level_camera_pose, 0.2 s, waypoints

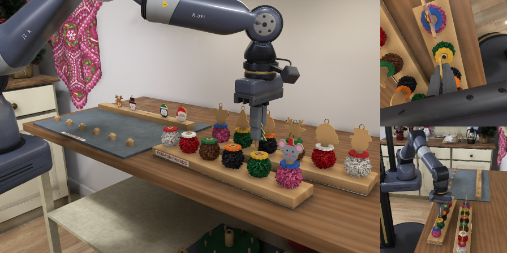R 137 228 690, -1 100 0, -71 -1 -71, 2. Base. Camera 348, -1 29 96, 100 3 0
R534557423499600500429499429002 B500500500

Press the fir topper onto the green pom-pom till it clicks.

R534557423499600500429499429000
